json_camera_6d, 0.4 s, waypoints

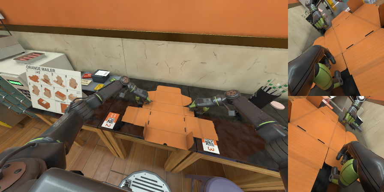R 340 110 655, -20 66 73, -94 -33 4, 10, tips 17 29 106, 18 65 108, 6 44 74, -10 40 66, -21 39 60. L 4 61 708, 19 73 65, -96 1 28, 10, tips 18 -29 107, 17 -65 108, 7 -44 74, -10 -40 66, -22 -39 59. Base. Camera 550, 0 -72 -70
{"right": {"position": [0.340, 0.110, 0.655], "rotation": [-0.263, 0.677, -0.688, -0.943, -0.330, 0.037], "gripper": 0.010, "thumb": [0.017, 0.029, 0.106], "index": [0.018, 0.065, 0.108], "middle": [0.006, 0.044, 0.074], "ring": [-0.010, 0.040, 0.066], "little": [-0.021, 0.039, 0.060]}, "left": {"position": [0.004, 0.061, 0.708], "rotation": [-0.203, 0.679, -0.706, -0.960, 0.005, 0.281], "gripper": 0.010, "thumb": [0.018, -0.029, 0.107], "index": [0.017, -0.065, 0.108], "middle": [0.007, -0.044, 0.074], "ring": [-0.010, -0.040, 0.066], "little": [-0.022, -0.039, 0.059]}, "base": [0.000, 0.000, 0.000]}

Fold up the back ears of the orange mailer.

{"right": {"position": [0.338, 0.115, 0.660], "rotation": [-0.262, 0.677, -0.687, -0.947, -0.319, 0.046], "gripper": 0.009, "thumb": [0.017, 0.029, 0.106], "index": [0.018, 0.064, 0.107], "middle": [0.006, 0.044, 0.074], "ring": [-0.010, 0.040, 0.066], "little": [-0.021, 0.039, 0.060]}, "left": {"position": [0.003, 0.064, 0.713], "rotation": [-0.195, 0.680, -0.707, -0.960, 0.017, 0.280], "gripper": 0.010, "thumb": [0.018, -0.029, 0.107], "index": [0.017, -0.065, 0.108], "middle": [0.007, -0.043, 0.074], "ring": [-0.010, -0.040, 0.066], "little": [-0.021, -0.038, 0.059]}, "base": [0.000, 0.000, 0.000]}
